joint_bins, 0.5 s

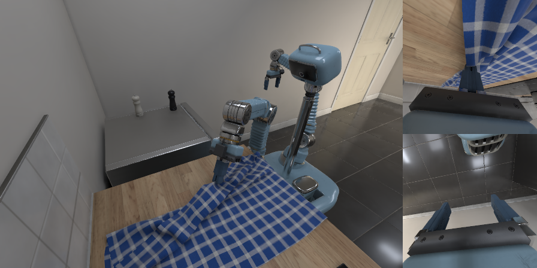R joints -12 12 16 63 -23 114 21, 424 -202 931, 0 0 -100, 0 100 0, 94. L joints 67 -20 -49 68 -8 74 -6, -215 601 955, -30 46 -84, -90 -43 9, 3. Torso joints 238. Camera -575 806 1405, 77 -33 -55, -41 -91 -4

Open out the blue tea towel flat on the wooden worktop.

128 128 128 128 128 128 128 255 131 128 131 128 125 128 130 15 128
